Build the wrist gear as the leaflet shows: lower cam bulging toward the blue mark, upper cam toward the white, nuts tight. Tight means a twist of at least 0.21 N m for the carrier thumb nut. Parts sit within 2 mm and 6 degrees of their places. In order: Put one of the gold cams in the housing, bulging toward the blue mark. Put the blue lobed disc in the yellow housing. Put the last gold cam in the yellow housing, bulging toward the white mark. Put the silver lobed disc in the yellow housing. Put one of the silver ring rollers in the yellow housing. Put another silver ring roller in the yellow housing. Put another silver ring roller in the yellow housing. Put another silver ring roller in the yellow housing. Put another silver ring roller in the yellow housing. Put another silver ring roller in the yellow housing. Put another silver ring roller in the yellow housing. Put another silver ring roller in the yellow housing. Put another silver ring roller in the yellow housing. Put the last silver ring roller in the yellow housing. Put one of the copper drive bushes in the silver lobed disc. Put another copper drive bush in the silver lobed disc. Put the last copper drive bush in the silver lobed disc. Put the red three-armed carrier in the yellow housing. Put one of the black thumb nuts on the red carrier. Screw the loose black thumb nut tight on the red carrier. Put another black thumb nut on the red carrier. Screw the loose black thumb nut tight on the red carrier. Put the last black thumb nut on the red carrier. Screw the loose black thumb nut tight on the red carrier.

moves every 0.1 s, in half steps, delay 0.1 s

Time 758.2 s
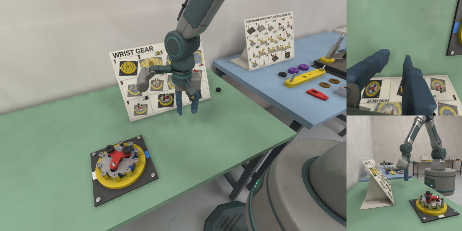C544 R508602364499600500401499487036e552465322

R595508573501426497500
R594510577501432497500
R592510584501440497500
R589512587501450497500
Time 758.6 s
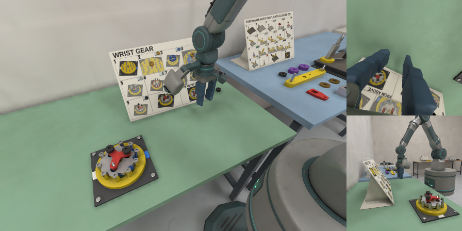C544 R528604379499600500423499437036e561465330

R583514589501460497500
R580514592501468497500
R575516596501478497500
R567518598502484499500
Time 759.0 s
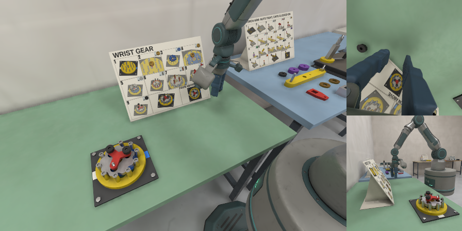C544 R547608399499600500447500415036e569470342

R548520596502488499500
R528520588501492497500
R506526563501492497500
R491528537
